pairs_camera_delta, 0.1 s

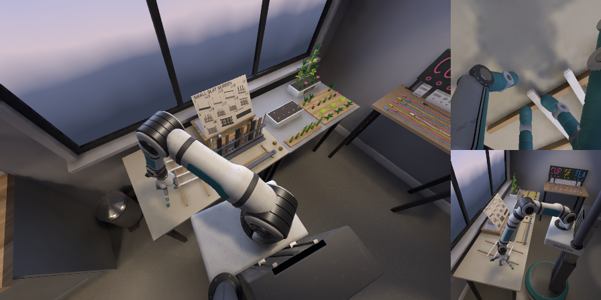R -332 219 1011, 0 55 83, 91 -35 23, 42, tips 0 -29 147, 113 -37 129, 17 24 147, -17 23 147, -113 -37 129. Base. Camera 1015, 0 -55 -83

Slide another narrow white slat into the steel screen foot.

position x=+1 y=+6 z=+7 rotation rx=+0.0 ry=-0.2 rz=-0.5 grip=-1 thumb thumb_x=+0 thumb_y=+0 thumb_z=+0 index index_x=+0 index_y=+0 index_z=+0 middle middle_x=+0 middle_y=+0 middle_z=+0 ring ring_x=+0 ring_y=+0 ring_z=+0 little little_x=+0 little_y=+1 little_z=+0 | base forward=+0 left=+0 turn_left=+0.0
